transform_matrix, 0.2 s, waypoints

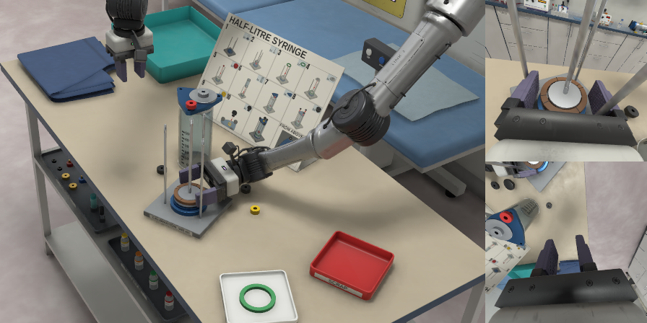R 614 -238 323, 0 0 -100, 99 -15 0, 33. L 560 -64 69, 97 -22 -8, -22 -98 0, 85. Base. Camera 1433 1037 1191, -55 -59 -59, -76 65 6
right matrix: 0.154 0.988 0.000 0.614 0.988 -0.154 0.000 -0.238 0.000 0.000 -1.000 0.323; gripper: 0.033
left matrix: 0.083 -0.219 0.972 0.560 -0.018 -0.976 -0.219 -0.064 0.996 0.000 -0.085 0.069; gripper: 0.085
base: 0.000 0.000 0.000

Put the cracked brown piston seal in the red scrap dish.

right matrix: 0.154 0.988 0.000 0.614 0.988 -0.154 0.001 -0.237 0.001 0.000 -1.000 0.323
left matrix: 0.088 -0.219 0.972 0.560 -0.013 -0.976 -0.219 -0.064 0.996 0.007 -0.089 0.069; gripper: 0.066
